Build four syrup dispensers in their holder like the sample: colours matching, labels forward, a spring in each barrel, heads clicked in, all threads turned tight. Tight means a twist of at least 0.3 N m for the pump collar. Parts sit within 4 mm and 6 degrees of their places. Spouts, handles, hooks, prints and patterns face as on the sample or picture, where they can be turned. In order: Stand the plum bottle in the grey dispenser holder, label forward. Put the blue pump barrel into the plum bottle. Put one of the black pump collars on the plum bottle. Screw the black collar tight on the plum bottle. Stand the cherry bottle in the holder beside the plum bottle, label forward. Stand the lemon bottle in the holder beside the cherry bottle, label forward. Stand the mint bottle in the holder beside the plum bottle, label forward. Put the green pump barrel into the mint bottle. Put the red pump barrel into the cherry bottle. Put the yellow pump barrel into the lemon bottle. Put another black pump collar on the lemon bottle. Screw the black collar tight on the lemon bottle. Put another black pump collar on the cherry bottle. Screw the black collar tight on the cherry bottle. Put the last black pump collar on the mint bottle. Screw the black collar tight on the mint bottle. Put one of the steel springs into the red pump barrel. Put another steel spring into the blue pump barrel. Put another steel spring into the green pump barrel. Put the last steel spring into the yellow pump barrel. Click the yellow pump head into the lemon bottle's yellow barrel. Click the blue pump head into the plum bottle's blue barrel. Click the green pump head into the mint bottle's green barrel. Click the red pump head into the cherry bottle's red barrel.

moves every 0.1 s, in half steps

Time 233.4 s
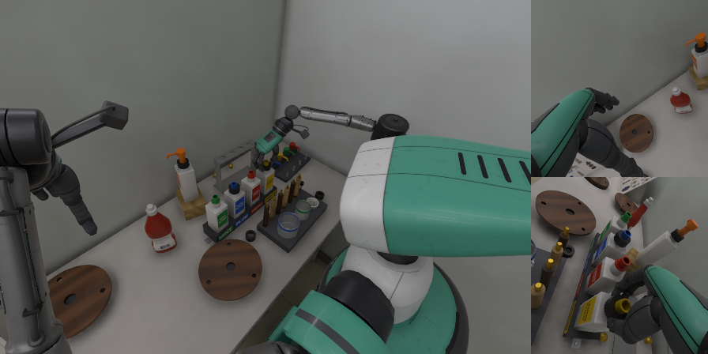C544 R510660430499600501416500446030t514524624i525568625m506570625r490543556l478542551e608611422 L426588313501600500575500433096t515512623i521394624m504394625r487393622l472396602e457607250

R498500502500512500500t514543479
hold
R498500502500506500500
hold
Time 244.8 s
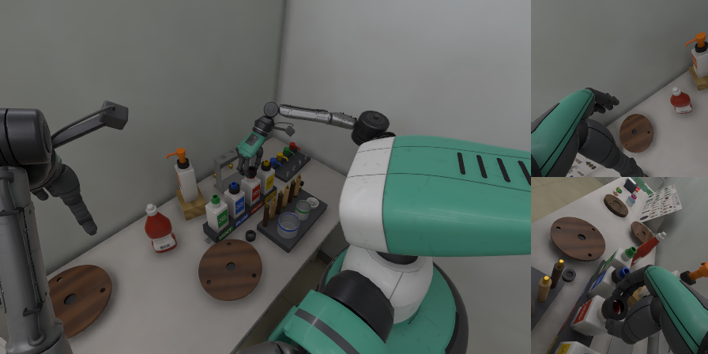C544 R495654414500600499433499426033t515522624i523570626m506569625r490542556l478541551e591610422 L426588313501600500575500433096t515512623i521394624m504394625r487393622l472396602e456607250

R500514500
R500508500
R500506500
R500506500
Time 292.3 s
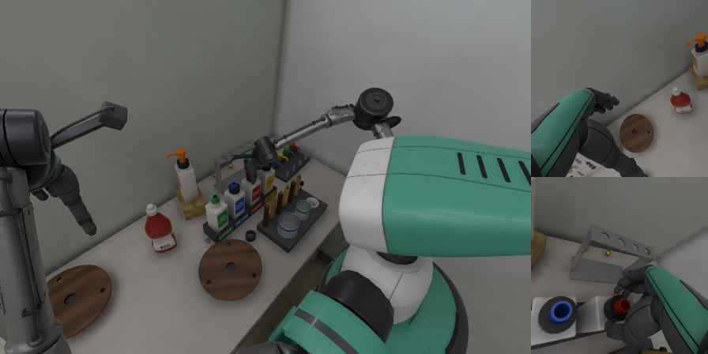C544 R495660414500600500465500594042t515520624i523577625m506577625r490540566l479540559e582587413 L426588313501600500575500433096t515512623i521394624m504394625r487393622l472396602e456607250

R500498498498400502500t500498500
R500498500500404502500i500501500m500501500e578522523
R500498500500422502500
R500500500500456502500
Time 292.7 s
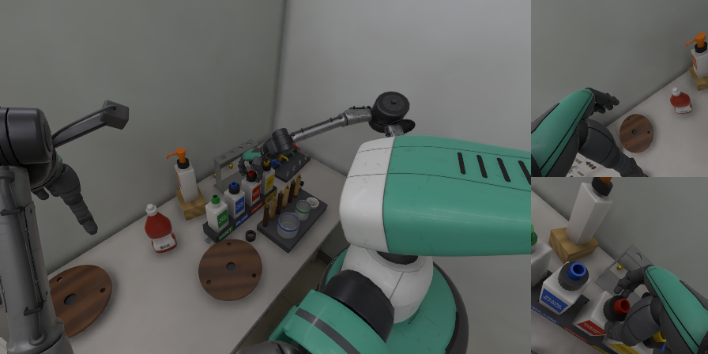C544 R495659414499600500420499560046t515517624i523578626m506577625r490540566l479539560e597591418 L426588314501600500575500433096t515512623i521394624m504394625r487393622l472396602e456607250

R500500500500484500500
hold
hold
Rt500503500i500497500m500497500
Rt500505500i500495500m500495500
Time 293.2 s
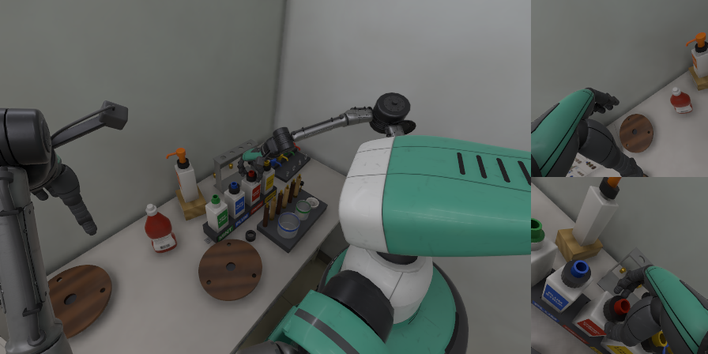C544 R495659414499600500416499554045t515517624i523577625m506577625r490540566l479539560e598592418 L426588313501600500575500433096t515512623i521394624m504394625r487393622l472396602e456607250

Rt500505500i500495500m500495500
Rt500504500i500495500m500495500
Rt500504500i500495500m500495500
Rt500499500i500495500m500498500
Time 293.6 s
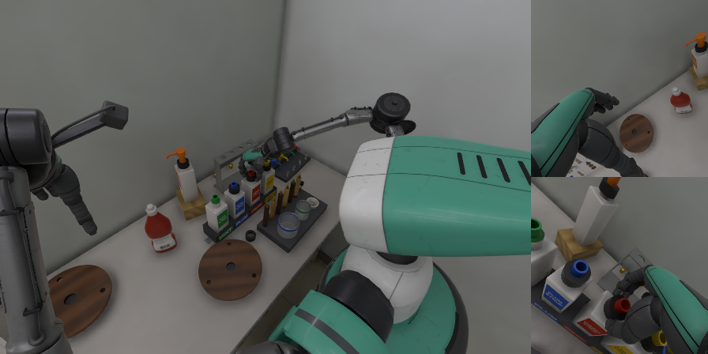C544 R495659414499600500416499554035t515521624i523571626m506571625r490540566l479539560e598592418 L426588313501600500575500433096t515512623i521394624m504394625r487393622l472396602e456607250

Rt500501500i500499500
Rt501518496i499493498m500492497r500500498l500500498
Rt503535488i498485495m499485494r500500497
Rt505545480i498478492m499479490l501500497
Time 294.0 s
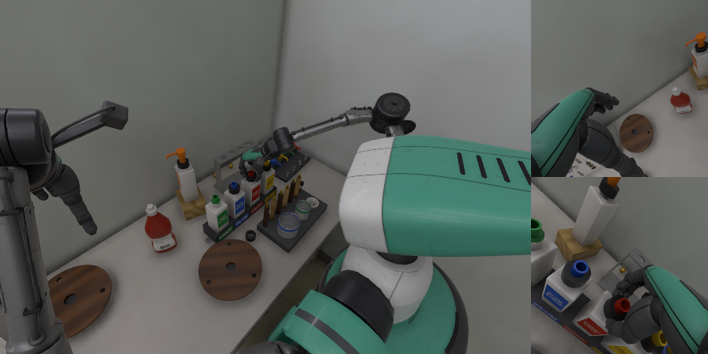C544 R495659414499600500416499554032t515523624i523569625m506570625r490540565l479539559e598592418 L426588313501600500575500433096t515512623i521394624m504394625r487393622l472396602e456607250

Rt505543481m499479491r500500497l501501497
R500498500500508500500t505543481i497477492m499477491r500500497
R500498500500514500500r500500497l500500498
R500500500500520500500r500500497l500500498
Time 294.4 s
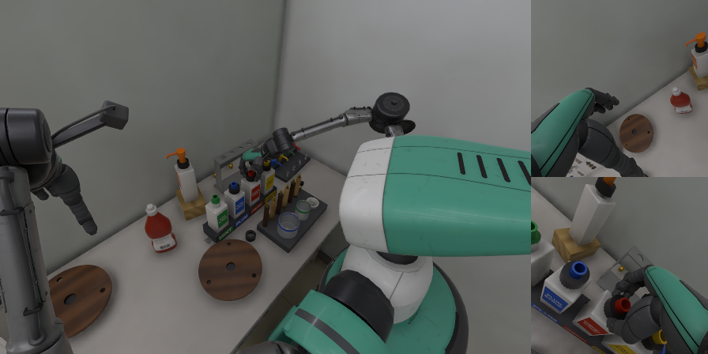C544 R495659414499600500418500558030t514524624i524568625m505570625r491540561l479540555e597592418 L426588313501600500575500433096t515512623i521394624m504394625r487393622l472396602e456607250

R500500502500524500500
R502500502500524500500m501477490r500501497l500501498
R502500502500520500500
R500500502500512500500
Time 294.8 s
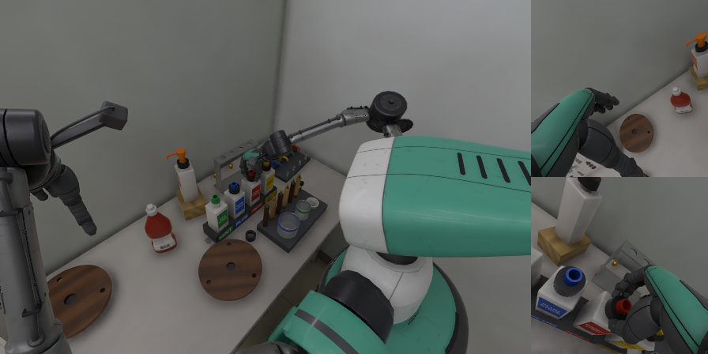C544 R495659413499600500428499570030t511523624i524567625m507570625r491541558l479540553e595591417 L426588313501600500575500433096t515512623i521394624m504394625r487393622l472396602e456607250

Rt511544480r499501498l500501498
hold
hold
R502500500500508500500t512544480r500502499
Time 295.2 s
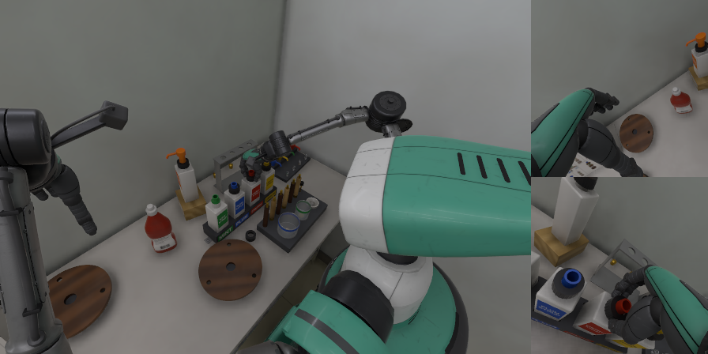C544 R495659414499600500430499571030t511523624i525567625m508570625r490541556l478541551e594591417 L426588313501600500575500433096t515512623i521394624m504394625r487393622l472396602e456607250

R502500500500514500500
R500500502500518500500
R500500502500518500500
Re489492494
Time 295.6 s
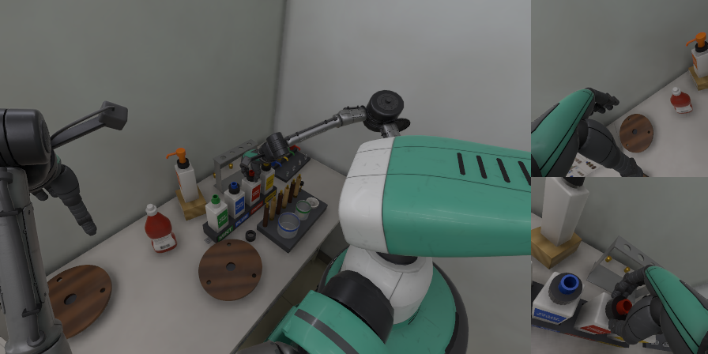C544 R495659413499600500438499578029t511523624i525566625m508570625r490543556l478541551e592590417 L426588313501600500575500433096t515512623i521394624m504394625r487393622l472396602e456607250

R502500502500506500500t514544479i496481493m497476489
hold
hold
R502500502500490500500
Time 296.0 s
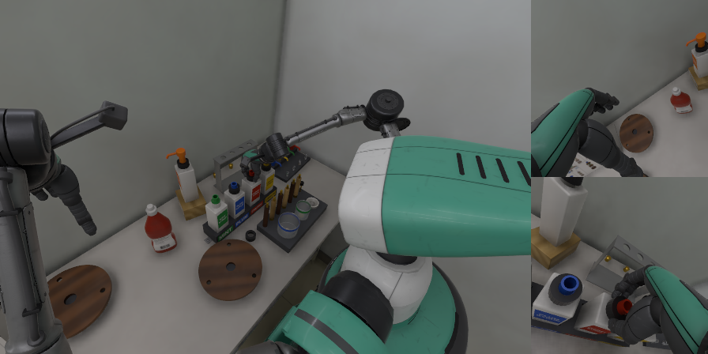C544 R495659413499600500438499578029t512524624i524566625m507571625r490543556l478541551e591589416 L426588313501600500575500433096t515512623i521394624m504394625r487393622l472396602e456607251

R502500502500480500500t515544479m498475489
R502500502500486500500
hold
R500500502
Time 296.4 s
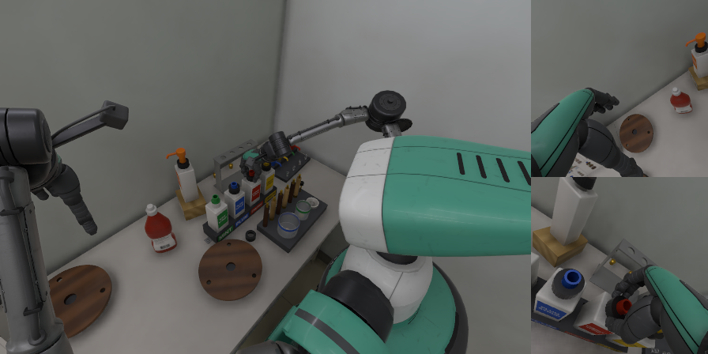C544 R495659413499600501431499572028t518525624i524566625m505570625r490543556l478541551e594590417 L426588313501600500575500433096t515512623i521394624m504394625r487393622l472396602e456607251

hold
Rt500535484i498483494m500474489
Rt493514494i499488496m500485494
Rt492512494m500488495
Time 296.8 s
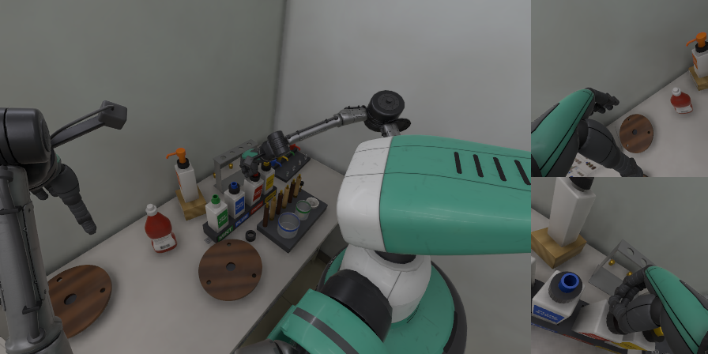C544 R494659414499600501431499573000t528551616i522556622m505557622r490543556l478541551e593590417 L425588314501600500575499433096t515512623i521394624m504394625r487393622l472396602e456607251

R504500489t492509497i499489497m500489497
R497500486t491504500i499491498m500491498
R494500483t491501501i500493499m501492498
R494500481t491501501
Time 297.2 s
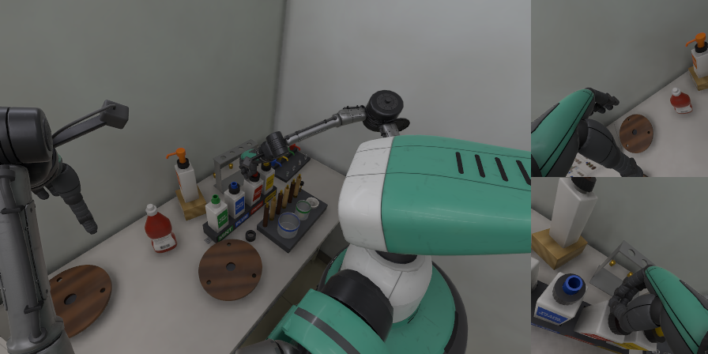C544 R493659413499600501431499573000t525549618i523557625m506558624r490543556l478541551e592590416 L426588314501600500575500433096t515512623i521394624m504394625r487393622l472396602e456607251

R495500485t492500501m500492497
R498500490t492500501i499493498m499493498
Rt492499501
Rt492499501i499494498m500494498
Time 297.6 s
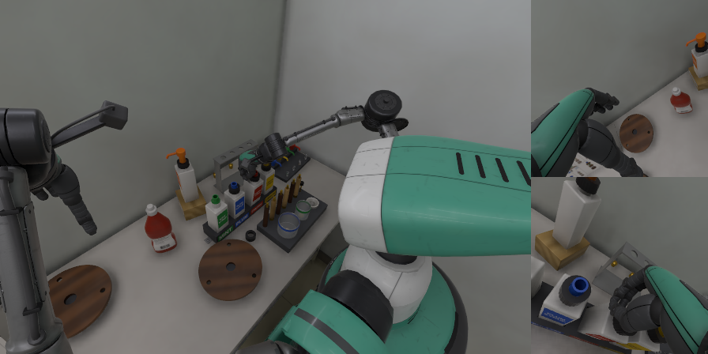C544 R492659412499600501431499573000t521546621i523556625m506557625r490543556l478541551e590590416 L426588314501600500575500433096t515512623i521394624m504394625r487393622l472396602e456607251

hold
hold
R502498500
hold
hold
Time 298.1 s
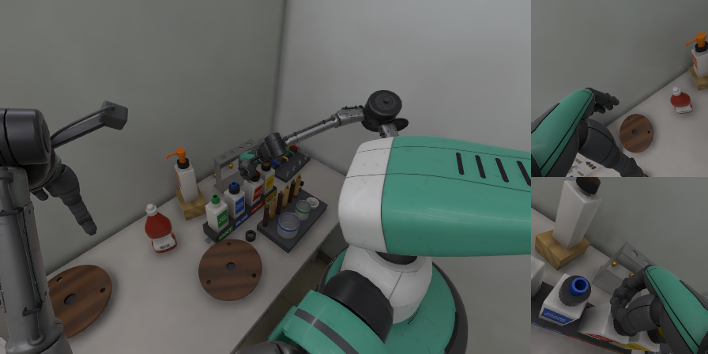C544 R492659412499600501431499573000t517545621i523555625m506555624r490543556l478541551e590590416 L426588313501600500575500433096t515512623i521394624m504394625r487393622l472396602e456607251

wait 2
Rt499501500i500496499m499496499
Rt498491502i501505501m500505501r500498502l500499501
Rt498477503i501517501m500518501r500498506l500499503
Rt498470503i501524501m500523501r500497507l500499505
Rt498473501i500520500m500519500r500499508l501499504
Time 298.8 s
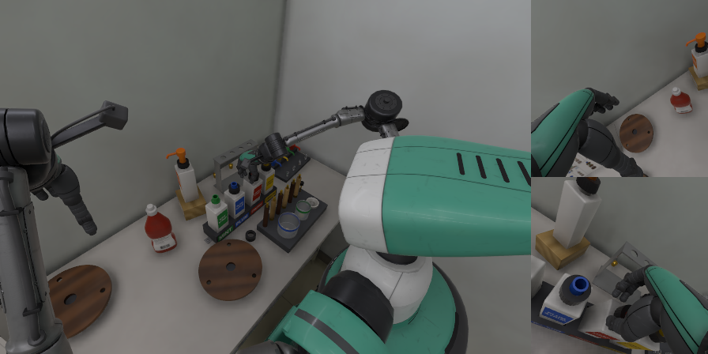C544 R493659412499600500431499573039t516521625i524574626m506575626r490540562l478540555e590590416 L426588313501600500575500433096t515512623i521394624m504394625r487393622l472396602e456607251

Rt499485500
Rt500496500r500500502l500500502
Rr500500501l500500502
hold
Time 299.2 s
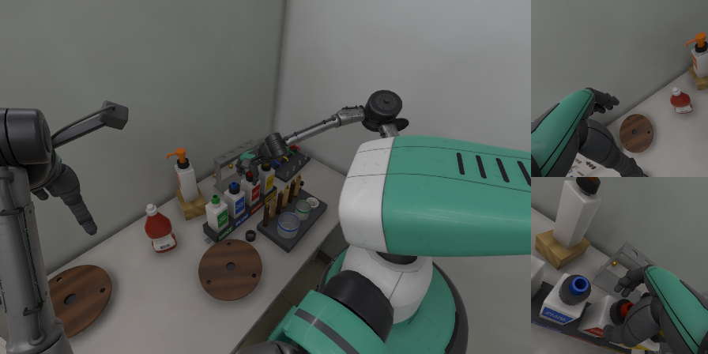C544 R493659412499600500431499573053t515512625i524580625m506581625r490540566l478540558e590590416 L426588313501600500575500433096t515512623i521394624m504394625r487393622l472396602e456607251

Rl500500502
hold
hold
Rl501499501
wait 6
R502500502
R505500503
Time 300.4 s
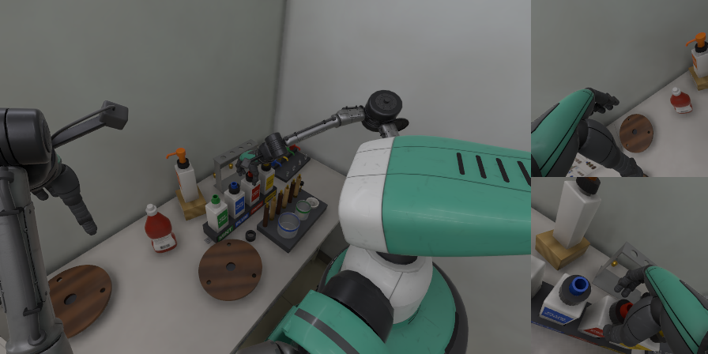C544 R493659412499600500431499573053t515513625i524581625m506581625r490540566l479539560e591590416 L426588313501600500575500433096t515512623i521394624m504394625r487393622l472396602e456607251

R509498506
R512498508
R514498507
R512498508500498500500
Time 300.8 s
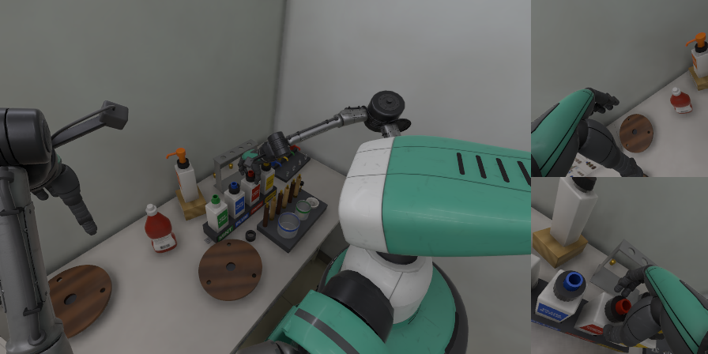C544 R495659413499600500431499573053t515513625i524581625m506581625r490540566l479539560e593591417 L426588313501600500575500433096t515512623i521394624m504394625r487393622l472396602e456607251

hold
hold
hold
Rt500504500i500496500m500496500
Rt500505500i500495500m500495500
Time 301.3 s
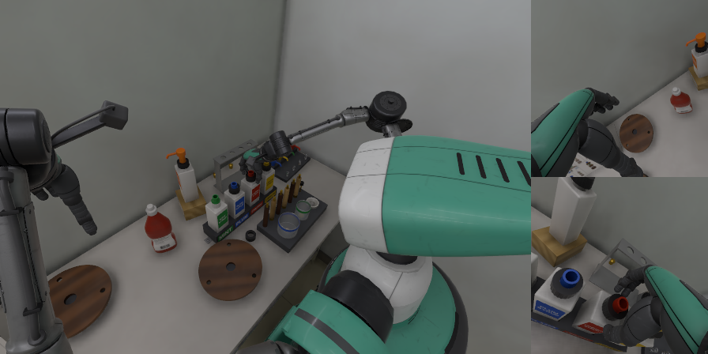C544 R496659414499600500431499572051t515513625i524580625m506580625r490540566l479539560e594591417 L426588313501600500575500433096t515512623i521394624m504394625r487393622l472396602e456607251

Ri500495500m500495500
Rt500504500i500495500m500495500
Rt500505500i500495500m500495500
Ri500495500m500495500
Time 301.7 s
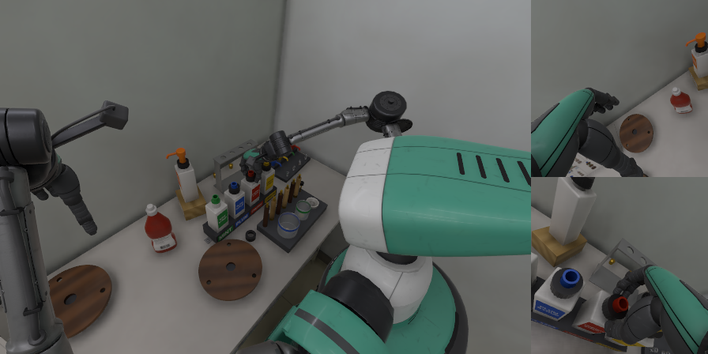C544 R496659414499600500431499572039t515519625i524573626m506573625r490540566l479539560e594591417 L426588313501600500575500433096t515512623i521394624m504394625r487393622l472396602e456607251

Rt500505500i500495500m500495500
Rt500502500i500499500m500495500
Rt500504499i500498499m500499499
Rt501522494i499489497m500491496r500501498l500501498
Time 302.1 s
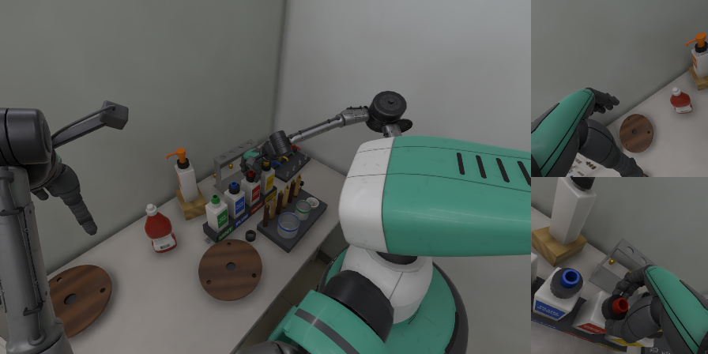C544 R496659414499600500431499572034t515521625i524571625m506570625r490540566l479539560e594591417 L426588313501600500575500433096t515512623i521394624m504394625r487393622l472396602e456607251

Rt503538486i498481495m499484493r500500497l500500497
Rt505545480i497476493m499479491r500500497
R502498500500502500500i497477492r500500497l501500497
R502498500500508500500i496476491m499478490r500500497
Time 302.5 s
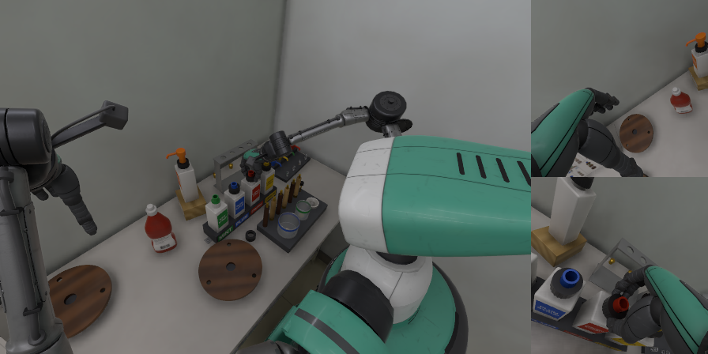C544 R496659414499600500432499573030t515524624i525569625m506569625r490540562l479539556e594591417 L426588313501600500575500433096t515512623i521394624m504394625r487393622l472396602e456607251

R500498500500516500500r500500497l501501498
R498498498500522500500r500500497l500500498
R500500498500524500500
R502500500500522500500t508544480r500501497l500500498
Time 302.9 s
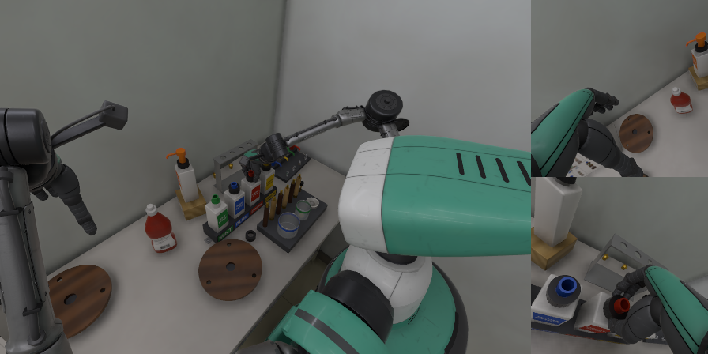C544 R495659413499600500443499582030t511524624i523569625m504569625r491540559l479539554e591590416 L426588313501600500575500433096t515512623i521394624m504394625r487393622l472396602e456607251

R502498502502518498500
hold
R502500500500504500500t512544479i497477492r499501499l500501499
hold
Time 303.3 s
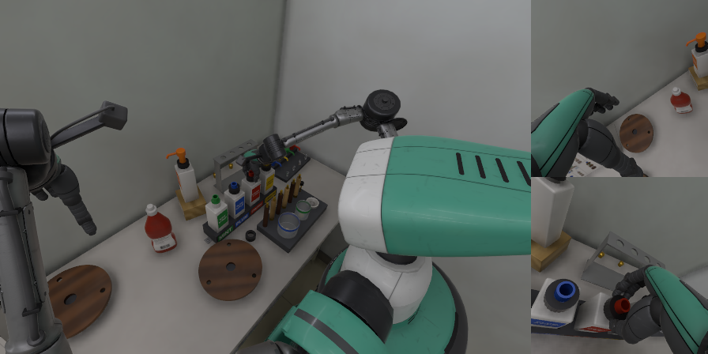C544 R496659413499600501448499585029t510524624i524568625m504569625r490541557l479540552e589590416 L426588313501600500575500433096t515512623i521394624m504394625r487393622l472396602e456607251

R502498502
R502498502500504500500t513544479m501477490r500501499l500501499e495492495
R500498500500510500500
R500498500500516500500
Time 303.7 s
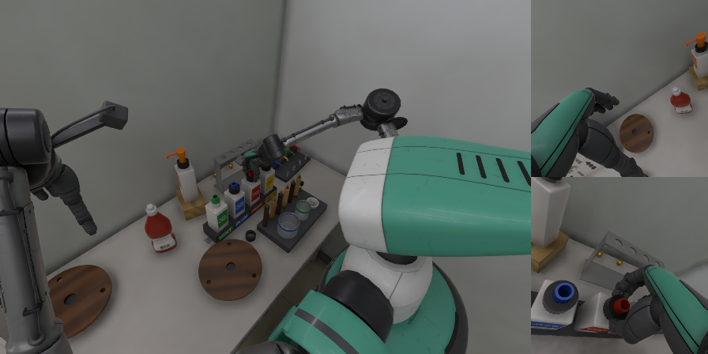C544 R496659414499600500451499587030t510524624i524568625m507569625r490542556l478542551e588589415 L426588313501600500575500433096t515512623i521394624m504394625r487393622l472396602e456607251

R502500500500518500500t514544479r500501499
R502500500500516500500
hold
R502498500500506500500t517544479
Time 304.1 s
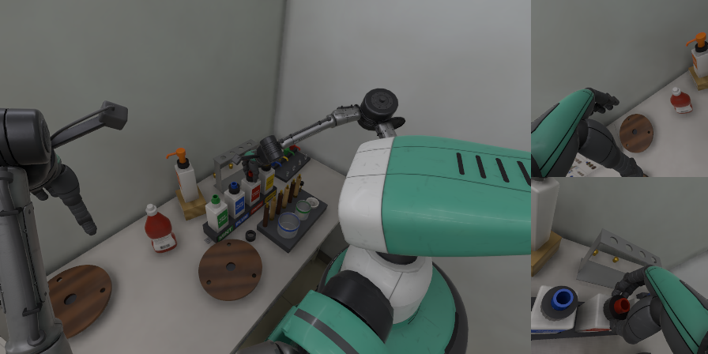C544 R495659414499600501458499591029t509524624i525568625m507570625r490543556l478542551e586588415 L426588313501600500575500433096t515512623i521394624m504394625r487393622l472396602e456607251

hold
hold
R502500500500508498500t518545479
R502500500500514498500
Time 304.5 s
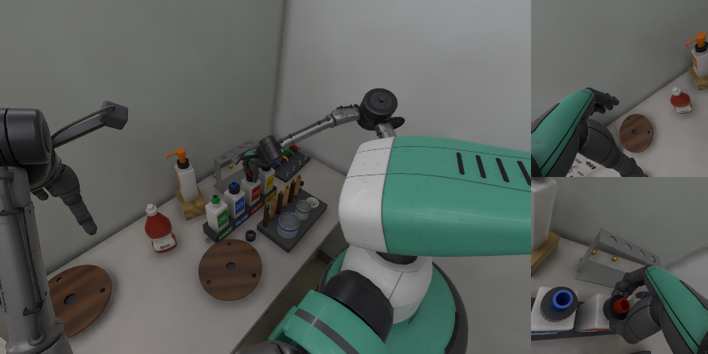C544 R496659414500600501461499592030t510524624i525568625m507570625r490543556l478542551e585588414 L426588313501600500575500433096t515512623i521394624m504394625r487393622l472396602e456607251

R502498500500518500500t519545478i496477492
R502498500500518500500
hold
Rt520545477i494477491m497476489
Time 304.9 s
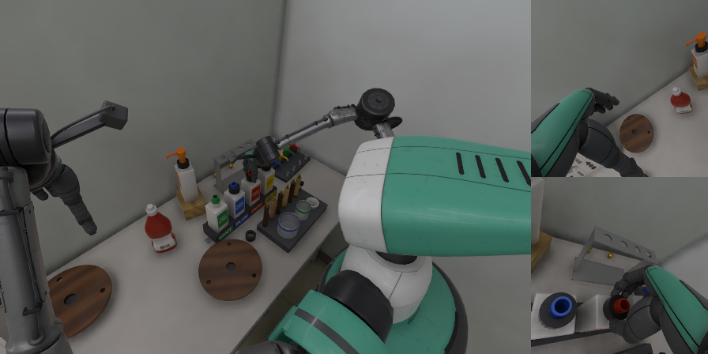C544 R496659414500600501468499595029t510524624i526567625m508570625r490543556l478542551e583588414 L426588313501600500575500433096t515512623i521394624m504394625r487393622l472396602e456607251

hold
hold
Rt518544478i496473491m501481492
R498500498500506500500
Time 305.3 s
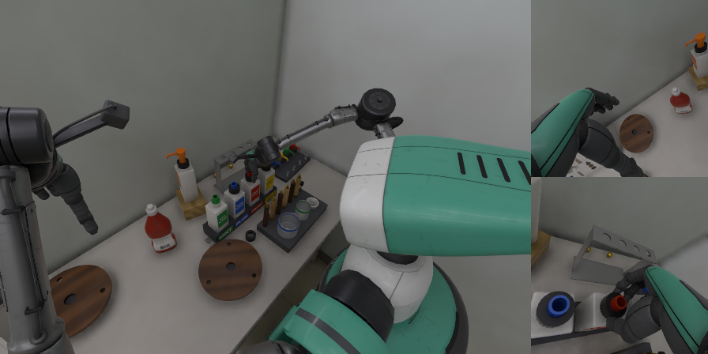C544 R496659414500600501468499595028t516525624i525571626m505565624r490543556l478542551e583588414 L426588314501600500575500433096t515512623i521394624m504394625r487393622l472396602e456607251

R496500499500508500500
R496500499500508500500i495471489
R496500499500510500500
hold
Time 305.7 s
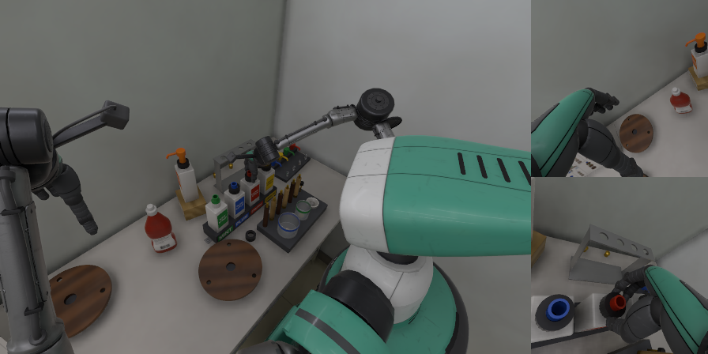C544 R496659414500600501473499596028t516525624i526571626m506566624r490543556l478542551e582588413 L426588314501600500575500433096t515512623i521394624m504394625r487393622l472396602e456607251

hold
hold
R496500499498492500500t509524493i496485496m500491497
R496500499498482500500t500499500i500499500m500499500
